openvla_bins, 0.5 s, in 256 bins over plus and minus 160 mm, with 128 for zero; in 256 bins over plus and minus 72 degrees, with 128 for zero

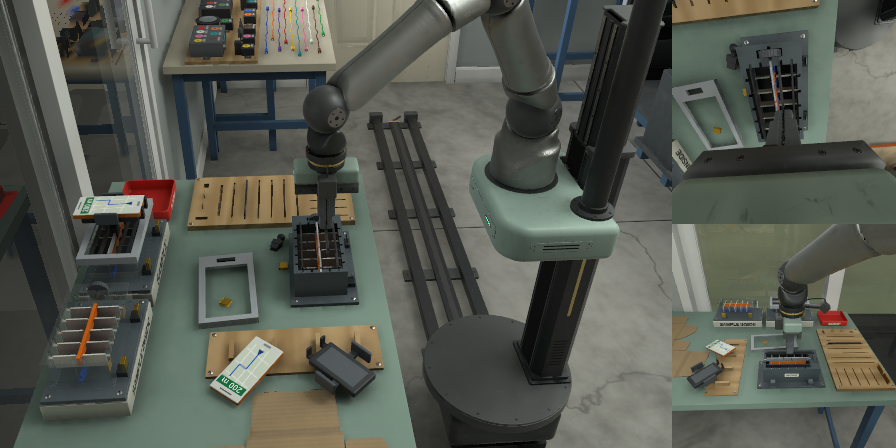R -18 -6 1220, -1 81 58, 100 -3 6, 2. Base. Camera 1674, 1 -81 -58

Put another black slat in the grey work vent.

130 145 136 128 127 128 0 128 128 128
